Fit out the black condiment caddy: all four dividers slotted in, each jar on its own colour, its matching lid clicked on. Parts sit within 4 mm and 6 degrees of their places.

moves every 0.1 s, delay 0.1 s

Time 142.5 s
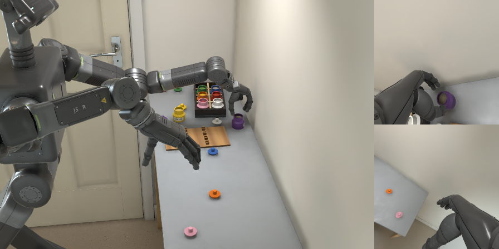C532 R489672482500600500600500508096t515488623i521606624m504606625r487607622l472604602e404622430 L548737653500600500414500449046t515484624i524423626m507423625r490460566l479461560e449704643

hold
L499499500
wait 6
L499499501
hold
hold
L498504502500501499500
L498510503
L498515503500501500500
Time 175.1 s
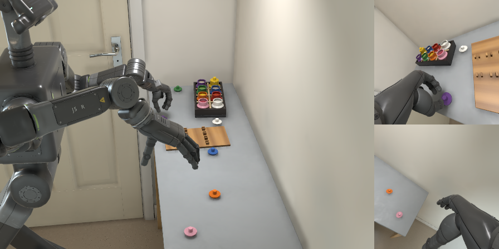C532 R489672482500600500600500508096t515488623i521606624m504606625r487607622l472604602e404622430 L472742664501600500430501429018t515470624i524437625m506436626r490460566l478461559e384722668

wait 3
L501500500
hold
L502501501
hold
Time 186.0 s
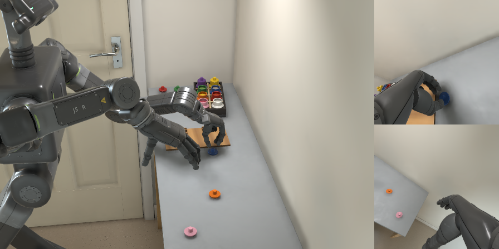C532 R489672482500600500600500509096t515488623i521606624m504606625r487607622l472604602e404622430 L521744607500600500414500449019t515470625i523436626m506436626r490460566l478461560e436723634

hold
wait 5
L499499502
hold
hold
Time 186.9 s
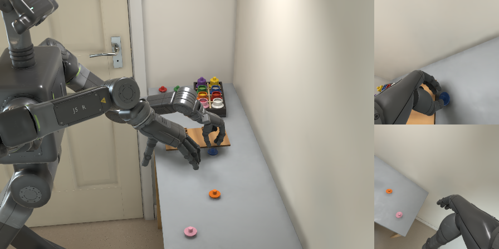C532 R489672482500600500600500508096t515488623i521606624m504606625r487607622l472604602e404622430 L521744607500600500414500449019t515470625i523436626m506436626r490460566l478461560e436723634

hold
L500507502
L500514503500501500500t500496500i500504500m501504500
L500517503t500494500i500506500m501506500
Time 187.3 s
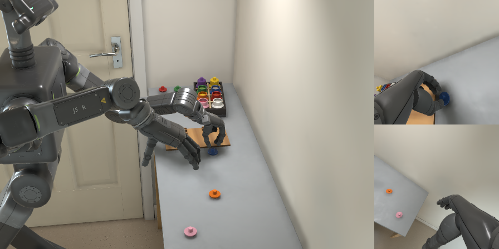C532 R489672482500600500600500508096t515488623i521606624m504606625r487607622l472604602e404622430 L521746608500600500414500449019t515470625i523436626m506436626r490460566l478461560e436723634

L500513502t500494500i500506500m500506500
L499507501t500494499i500507499m500507499
Lt500499499m500507499
Lt501493498m500503498r500500499l501500499
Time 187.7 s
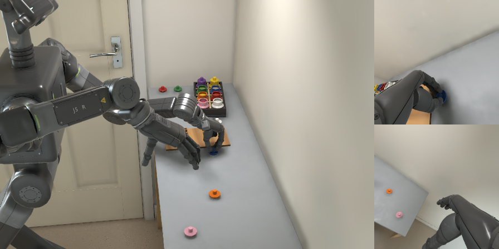C532 R489672482500600500600500509096t515488623i521606624m504606625r487607622l472604602e404622430 L521750608500600500414500450007t515465625i524443626m506443626r490460566l478461560e434725634

Lt502485495i499505498m499504497r500500497l501500497
Li499504498
Lr500500497l501500497
Lt501488496i498506498m500505498r500500497
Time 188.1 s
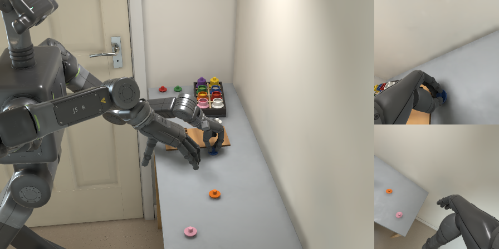C532 R489672482500600500600500508096t515488623i521606624m504606625r487607622l472604602e404622430 L521750608500600500414500450005t515463624i524443625m506444625r490460564l479461557e433725634

Lt501488496i498507498r500500497l500500498
L500499501r500500497l500500498
L500497501t501487496r500500497l500500498
L500493501i499508497r500499497l500499498
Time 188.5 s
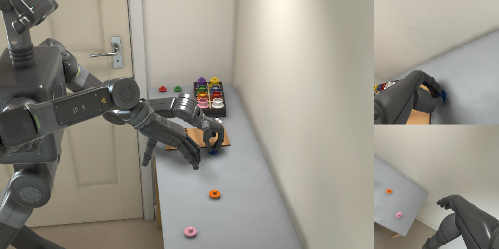C532 R489672482500600500600500508096t515488623i521606624m504606625r487607622l472604602e404622430 L521750608500600500414500450005t515463624i524442626m506444625r490460560l479460555e434725634

L500487501m500506497l500499498
L500481501t501486495l500499498
L500472501i498508497r500499499e511490503
L500464501t502485495l500499499
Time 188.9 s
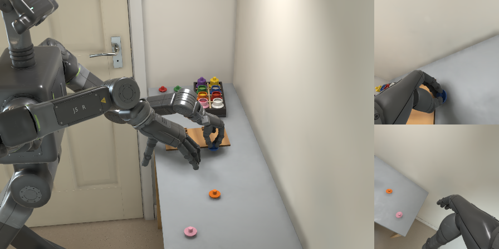C532 R489672482500600500600500509096t515488623i521606624m504606625r487607622l472604602e404622430 L521745608500600500414500450005t515463624i524443625m506444625r490460557l478459552e435724634

L500456504r500499499l500499499
L500452510
L501462527t502484494i498509497r499499499
L502477545r499498499
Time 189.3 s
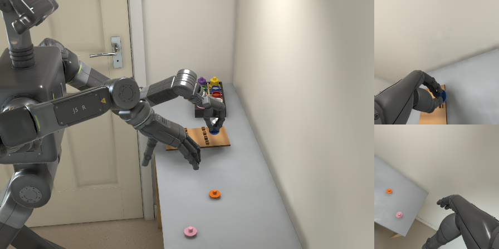C532 R489672482500600500600500508096t515488623i521606624m504606625r487607622l472604602e404622430 L521727610501600500414500450005t515463624i524443625m506444625r490459556l478458551e441718636

L503490556m499507497
L504496558i498510496
L504499557e489492529
L504499556500499500500e489490528
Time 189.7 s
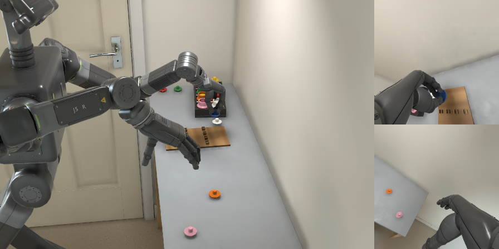C532 R489672482500600500600500509096t515488623i521606624m504606625r487607622l472604602e404622430 L522723633500600500414500450004t515463624i525443626m505444625r490457556l478458551e439714646

L504499556
L504499556
L503500556
L503499557
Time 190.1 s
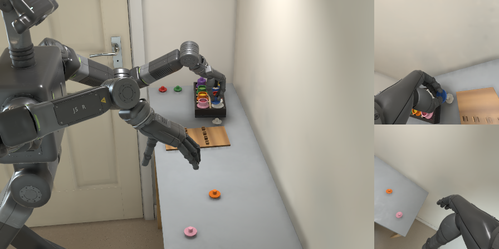C532 R489672482500600500600500508096t515488623i521606624m504606625r487607622l472604602e404622430 L524723656500600500414499449004t515463624i525443625m505445625r490457556l478458551e434710657

L504499557
L504499557
L503499555
L503499556
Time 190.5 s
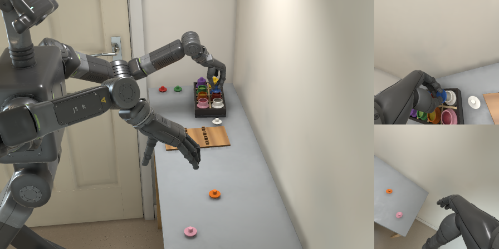C532 R489672482500600500600500508096t515488623i521606624m504606625r487607622l472604602e404622430 L525723679499600500414499449004t515463624i525443625m505445625r490457556l478458551e432705664

L504500555501499500500
L504503552
L503506541
L501509529i497511496m501505498
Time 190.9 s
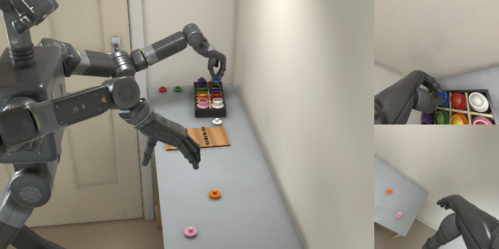C532 R489672482500600500600500508096t515488623i521606624m504606625r487607622l472604602e404622430 L527724702499600500414499448004t515462624i525443625m505445625r490457556l478458551e434698668

L500510514
L500510505
hold
hold
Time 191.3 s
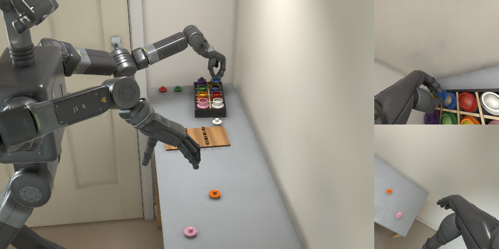C532 R489672482500600500600500508096t515488623i521606624m504606625r487607622l472604602e404622430 L527728707499600500414499448004t515463624i525443626m507444625r490457556l478458551e435696668

hold
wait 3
L499499499
L499499498
hold
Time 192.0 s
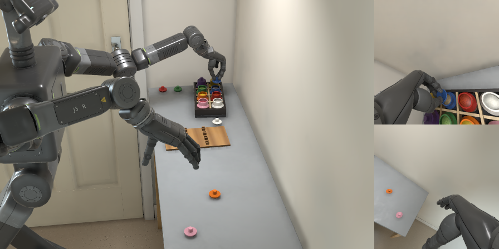C532 R489672482500600500600500508096t515488623i521606624m504606625r487607622l472604602e404622430 L527729707499600500414500448004t515463624i525443626m507444625r490457556l478458551e435696668

hold
hold
L500499500
hold
Li496512495
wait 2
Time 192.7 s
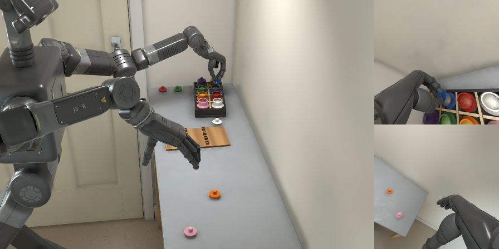C532 R489672482500600500600500508096t515488623i521606624m504606625r487607622l472604602e404622430 L527729707499600500414500448004t515463624i524443626m507444625r490457556l478458551e435696668

L498507500502500499500
L497514499503500499500
L497518500503500499500
L499516500
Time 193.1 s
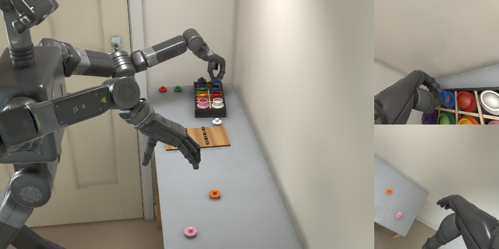C532 R489672482500600500600500508096t515488623i521606624m504606625r487607622l472604602e404622430 L527732707500600503414501448004t515463624i523442626m507444625r490457556l478458551e433698668

L499516500
L499514499
L499517499
L499521500
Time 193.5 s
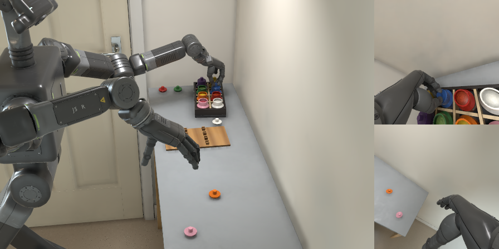C532 R489672482500600500600500508096t515488623i521606624m504606625r487607622l472604602e404622430 L526736707502600504414504448004t515463624i523442625m506444625r490457556l478458551e432700667

L499521500t502484494i499509497m499507496
hold
hold
hold
